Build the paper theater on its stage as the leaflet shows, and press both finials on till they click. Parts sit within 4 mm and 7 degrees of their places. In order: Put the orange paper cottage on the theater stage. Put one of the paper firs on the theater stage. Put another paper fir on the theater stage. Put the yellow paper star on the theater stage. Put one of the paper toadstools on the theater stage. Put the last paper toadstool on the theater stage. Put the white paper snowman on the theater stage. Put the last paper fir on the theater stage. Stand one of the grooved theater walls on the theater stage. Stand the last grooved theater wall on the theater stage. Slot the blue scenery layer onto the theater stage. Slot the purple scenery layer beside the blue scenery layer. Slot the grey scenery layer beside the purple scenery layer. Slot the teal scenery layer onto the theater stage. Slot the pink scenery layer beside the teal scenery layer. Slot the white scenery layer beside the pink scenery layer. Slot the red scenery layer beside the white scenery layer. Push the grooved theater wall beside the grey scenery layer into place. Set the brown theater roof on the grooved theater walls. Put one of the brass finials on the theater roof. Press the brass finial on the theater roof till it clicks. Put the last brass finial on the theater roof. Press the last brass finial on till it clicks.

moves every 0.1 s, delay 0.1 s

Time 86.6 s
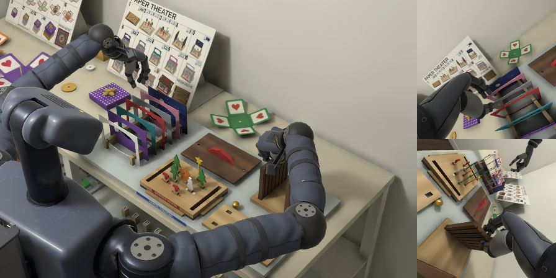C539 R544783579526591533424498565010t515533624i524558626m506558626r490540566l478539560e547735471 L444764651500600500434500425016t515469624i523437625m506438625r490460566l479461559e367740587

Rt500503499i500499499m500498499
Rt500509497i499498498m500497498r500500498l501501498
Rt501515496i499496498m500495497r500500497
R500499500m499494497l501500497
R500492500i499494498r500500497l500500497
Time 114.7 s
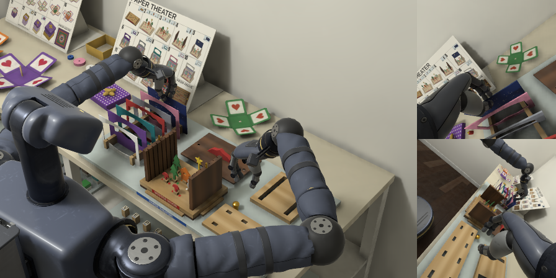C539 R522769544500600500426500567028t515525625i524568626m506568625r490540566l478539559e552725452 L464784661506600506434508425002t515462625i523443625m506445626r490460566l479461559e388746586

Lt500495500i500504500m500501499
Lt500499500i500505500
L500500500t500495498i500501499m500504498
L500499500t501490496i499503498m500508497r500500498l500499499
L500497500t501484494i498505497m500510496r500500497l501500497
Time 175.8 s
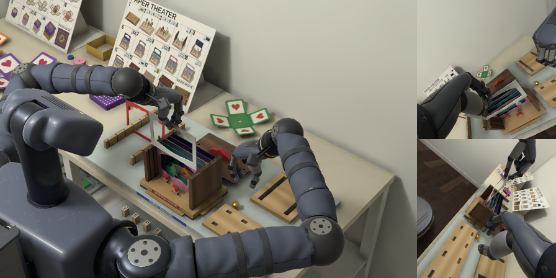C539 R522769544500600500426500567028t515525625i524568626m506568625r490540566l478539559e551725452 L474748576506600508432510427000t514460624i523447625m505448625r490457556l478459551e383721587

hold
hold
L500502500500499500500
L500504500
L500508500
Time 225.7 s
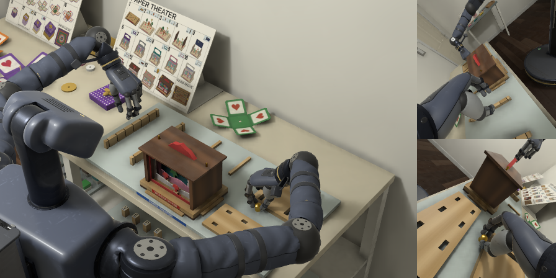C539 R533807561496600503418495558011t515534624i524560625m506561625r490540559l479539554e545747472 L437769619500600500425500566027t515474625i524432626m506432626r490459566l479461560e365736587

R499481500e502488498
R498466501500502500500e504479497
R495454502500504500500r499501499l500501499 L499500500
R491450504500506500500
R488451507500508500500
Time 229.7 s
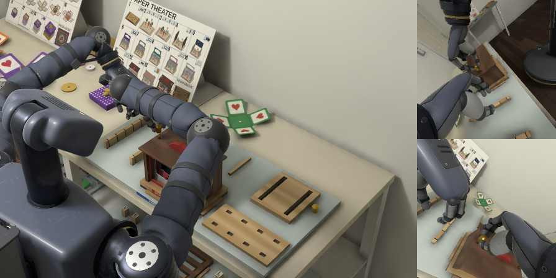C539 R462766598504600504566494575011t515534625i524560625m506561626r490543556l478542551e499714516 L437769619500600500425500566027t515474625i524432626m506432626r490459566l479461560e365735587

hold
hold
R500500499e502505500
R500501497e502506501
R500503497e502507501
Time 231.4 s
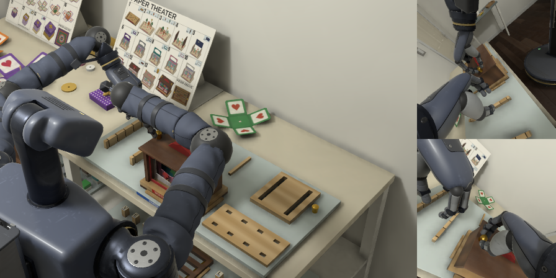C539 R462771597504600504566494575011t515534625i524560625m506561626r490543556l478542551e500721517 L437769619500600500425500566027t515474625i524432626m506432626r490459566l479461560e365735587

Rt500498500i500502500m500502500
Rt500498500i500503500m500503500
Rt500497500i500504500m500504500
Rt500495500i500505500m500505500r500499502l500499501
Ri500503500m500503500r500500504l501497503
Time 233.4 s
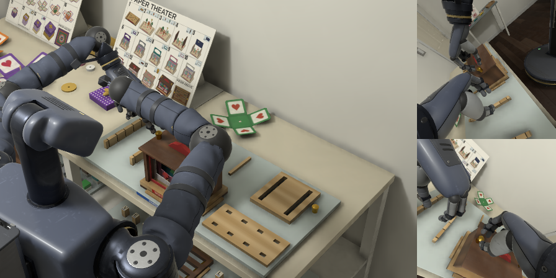C539 R462766597504600504566494575011t515534625i524561626m506560626r490540566l479539560e500719517 L437769619500600500425500566027t515474625i524432626m506432626r490459566l479461560e365735587

Rt500506500i500494500m500494500
Rt500506499i500493499m500494499
Rt500503499i499497499m500498499
Rt501508497i499495498m500496498r500500499l500500499
Rt501513495i498493497m499494497r500500497l500500497
Rt502520492i498490496m499491495l501500497
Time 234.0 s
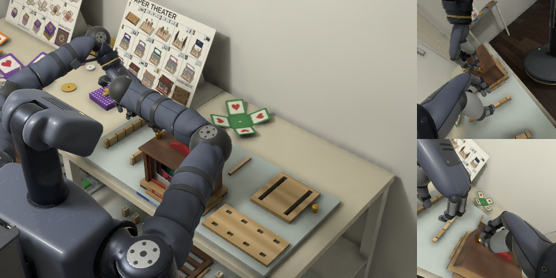C539 R462766597504600504566494575000t515542624i523552625m506553625r490540566l479539559e500719517 L437769619500600500425500566027t515474625i524432626m506432626r490459566l479461560e365735587

Rt501511496i499494498m499495498r500500497l501501497
Rt500501500i500499500m500499500r500500497l501501497
Ri499499500m501500500r500500497
R500502500r500500497l500500498
R500505500m500499500r499501498l500501499
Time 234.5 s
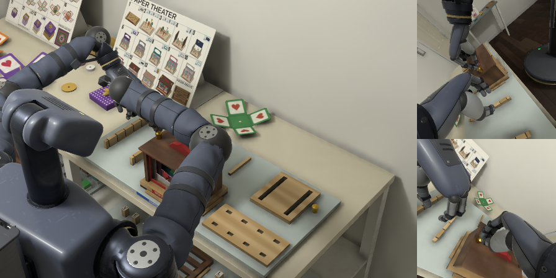C539 R462766597504600504566494575000t515543624i524552625m506552625r490540561l479540555e500719517 L437769619500600500425500566027t515474625i524432626m506432626r490459566l479461560e365735587

R500506500r499501500
R500506500l500500501
R500506500
R500508499499500500500t501506498i499497499m500498499r500500501
R500510499l500500501
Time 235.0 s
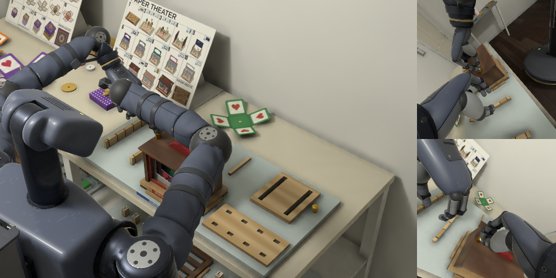C539 R462768597504600505566493574000t515543624i524552625m506551624r490541560l478540554e500720517 L437769619500600500425500566027t515474625i524432626m506432626r490459566l479461560e365735587

R500512500
R500514500r500500501
R499516499
R501501502500500500500
R500501501498500501500
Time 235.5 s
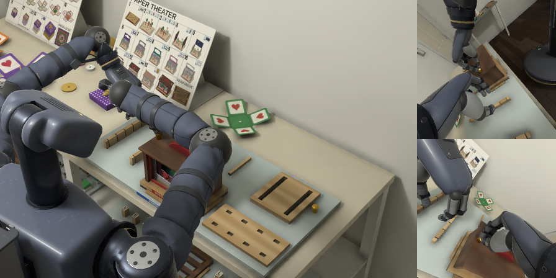C539 R462768597505600506566492574000t515543624i524552625m506550624r490541562l478540555e500721517 L437769619500600500425500566027t515474625i524432626m506432626r490459566l479461560e365736587

hold
R499502499499500500500
R500502499
hold
R500502500
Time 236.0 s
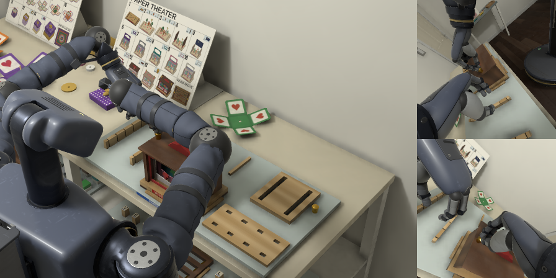C539 R462768597505600505567493574000t515544624i523552625m506551624r490541562l478540555e500721517 L437769619500600500425500566027t515474625i524432626m506432626r490459566l479461560e365735587

R499496499
R500488499499500501500
R507481497i499496499
R516477495500500500500t501506498m500497499r500500499
R529483490t500503499i500499499m500500499r501500500
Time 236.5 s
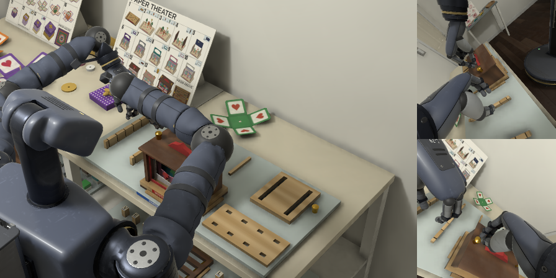C539 R464763596504600504567494574000t515544624i523552626m506551624r490541562l478540555e501719517 L437769619500600500425500566027t515474625i524432626m506432626r490459566l479461560e365735587

R542492485t500493500i501510501m500508500r500500502l501499502e536494480
R549500483t500484501i501514501m500515501l501498503e540497476
R550505483t500482501i500513500m500514501
R549510483i500509499m500510501r500500502l500500502
R549511483r500500502
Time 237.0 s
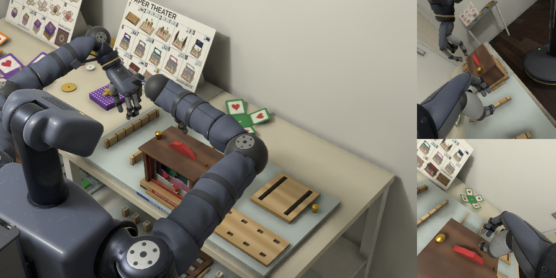C539 R490761587504600504566494575024t515527624i524566626m506567625r490541564l479539558e523718503 L437769619500600500425500566027t515474625i524432626m506432626r490459566l479461560e365735587

R549512483i500502500e532507470
R549512483r500499501l500500501e529505469
R549512483
R549512483
R549512483
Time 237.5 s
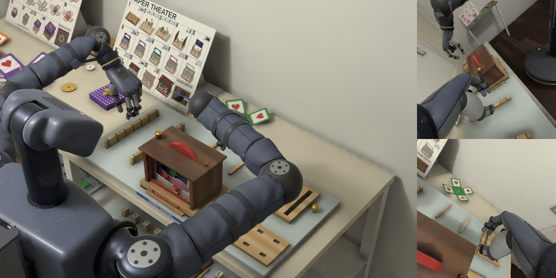C539 R515767579504600504566494575028t515525624i524568626m506568626r490540566l478539560e536721490 L437769619500600500425500566027t515474625i524432626m506432626r490459566l479461560e365735587

R548512483500499500500
R548512484e516507471
R549512483e514506471
R549512483e512506472
R548514483e510508474
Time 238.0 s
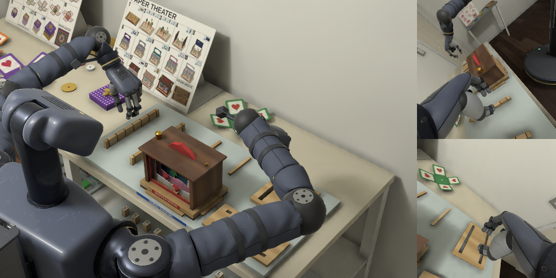C539 R541774570504600504566495575028t515525624i524568626m506568626r490540566l478539560e546726473 L437769619500600500425500566027t515474625i524432626m506432626r490459566l479461560e365735587

R547517484e508509477
R545521484e507511480
R542526485500500500500e505512484
R538533487
R528536490
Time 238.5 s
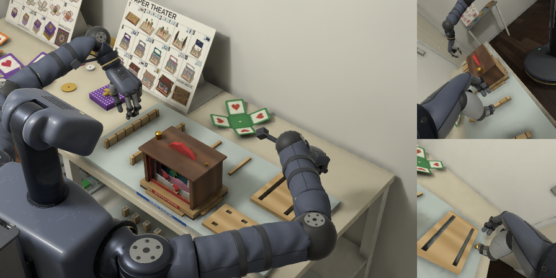C539 R566786562504600504566495575028t515525624i524568626m506568626r490540566l478539560e550731461 L437769619500600500425500566027t515474625i524432626m506432626r490459566l479461560e365735587

R518534494500500500500
R509528496
R503519498
R500510500
R500504500
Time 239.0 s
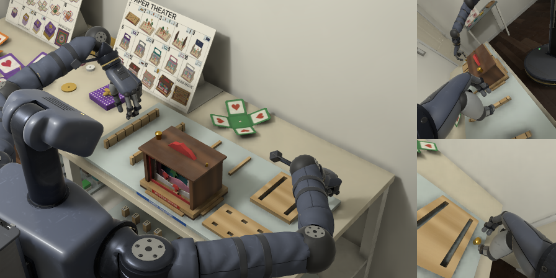C539 R573801559503600503566495575028t515525624i524568626m506568626r490540566l478539560e550739459 L437769619500600500425500566027t515474625i524432626m506432626r490459566l479461560e365735587

hold
hold
R498503500
R497507499501501500500
R497511499
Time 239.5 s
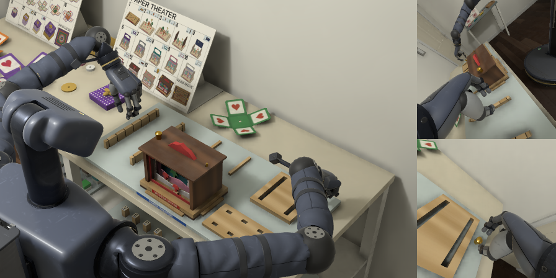C539 R572802559503600504566495575028t515525624i524568626m506568626r490540566l478539560e550740459 L437769619500600500425500566027t515474625i524432626m506432626r490459566l479461560e365735587

R498512500
R499509500e499502501
R499506500e500498502
R500503500e500499501
hold
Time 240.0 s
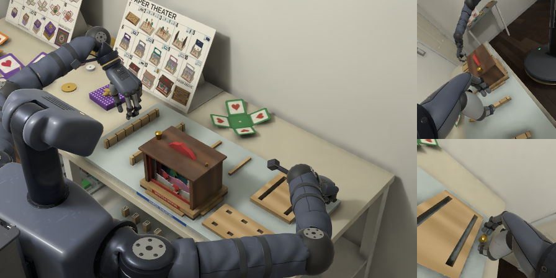C539 R572807559503600504566495575028t515525624i524568626m506568626r490540566l478539560e550741460 L437769619500600500425500566027t515474625i524432626m506432626r490459566l479461560e365736587

hold
Rt500505500i500495500m500495500
hold
R499500500t500505500i500494500m500494500
Rt500505500i500494500m500494500
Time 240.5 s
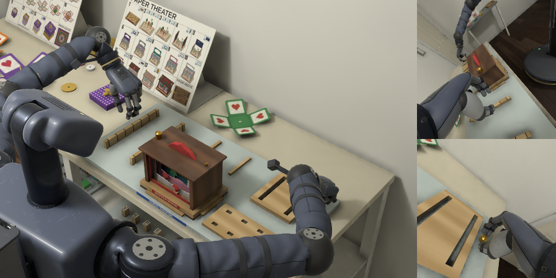C539 R572807559504600504566494575019t515530624i524563626m506564626r490540566l478539560e550741460 L437769619500600500425500566027t515474625i524432626m506432626r490459566l479461560e365735587

Ri500494500m500494500
Rt500504500i500494500m500497500
Rt500502499i499498499m500498499
Rt500508497i499497498m500496497r500500499l501500499
Rt501514495i498494497m500493496r500500497l501500497
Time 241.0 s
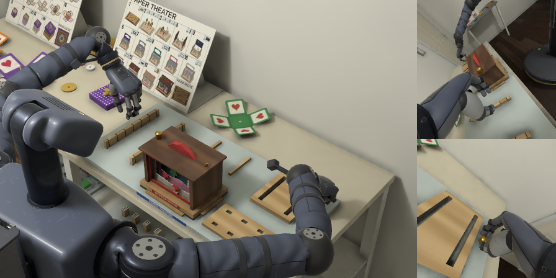C539 R572807559504600504566494575013t515531624i524559625m506560626r490540566l479539560e550741460 L437769619500600500425500566027t515474625i524432626m506432626r490459566l479461560e365735587

Rt501514496m500494497
Rt501512497r500500497l501500497
Rr500500497l501501497
hold
Rr500500497l500500498
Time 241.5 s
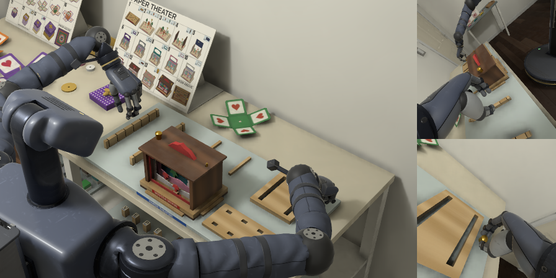C539 R572807559503600504566494575012t516532624i523558625m507560625r490540561l479540555e550742460 L437769619500600500425500566027t515474625i524432626m506432626r490459566l479461560e365735587

Rm499494498r500501497l500500498
R500498500
R499492500
R497482500r500501498l500501498
R490469501
R481459502
